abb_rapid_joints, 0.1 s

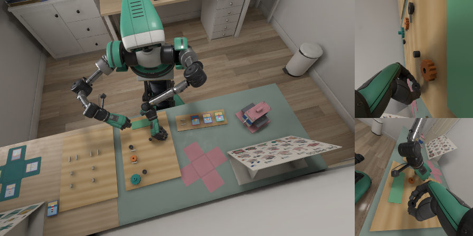R joints 76 52 -45 103 102 -86 -34, 496 -155 105, -1 1 -100, 16 99 1, 17, tips 15 32 124, 24 63 125, 6 64 125, -10 43 56, -22 42 51. L joints 127 13 -124 108 52 -84 63, 556 77 25, 27 69 -67, -93 37 0, 10, tips 15 -27 124, 15 -61 125, 7 -44 63, -10 -41 57, -22 -41 51. Torso joints 175. Base. Camera 909 179 1021, -43 -2 -90, 3 100 -4
T_ROB_R: MoveAbsJ [76.0,52.2,-44.6,103.1,101.7,-86.2,-34.2], vmax, fine, tool0;
T_ROB_R: g_MoveTo 16.7;
T_ROB_R: Set_thumb [14.6,31.5,124.1];
T_ROB_R: Set_index [23.8,62.6,125.0];
T_ROB_R: Set_middle [5.7,63.9,125.0];
T_ROB_R: Set_ring [-9.9,43.2,55.5];
T_ROB_R: Set_little [-21.8,42.1,50.7];
T_ROB_L: MoveAbsJ [127.1,13.4,-124.1,107.8,52.4,-84.4,63.2], vmax, fine, tool0;
T_ROB_L: g_MoveTo 10.1;
T_ROB_L: Set_thumb [15.2,-27.4,124.2];
T_ROB_L: Set_index [15.4,-60.9,125.4];
T_ROB_L: Set_middle [6.7,-44.3,63.0];
T_ROB_L: Set_ring [-10.0,-41.1,56.7];
T_ROB_L: Set_little [-21.7,-41.3,51.4];
Set_torso [175.4];
Set_base [0.0,0.0,0.0];

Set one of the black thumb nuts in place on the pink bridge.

T_ROB_R: g_MoveTo 1.9;
T_ROB_R: Set_thumb [15.7,48.5,118.4];
T_ROB_R: Set_index [22.1,53.7,122.1];
T_ROB_R: Set_middle [5.7,55.9,121.9];
T_ROB_R: Set_ring [-10.2,42.6,55.6];
T_ROB_R: Set_little [-21.4,42.1,50.6];
T_ROB_L: MoveAbsJ [127.4,13.6,-123.8,107.9,52.7,-84.5,62.8], vmax, fine, tool0;
T_ROB_L: g_MoveTo 0.0;
T_ROB_L: Set_thumb [16.8,-43.6,120.1];
T_ROB_L: Set_index [17.8,-44.8,119.6];
T_ROB_L: Set_middle [6.6,-44.2,63.0];
T_ROB_L: Set_ring [-10.4,-42.5,55.8];
T_ROB_L: Set_little [-21.5,-41.7,50.9];
Set_base [0.0,0.1,0.0];
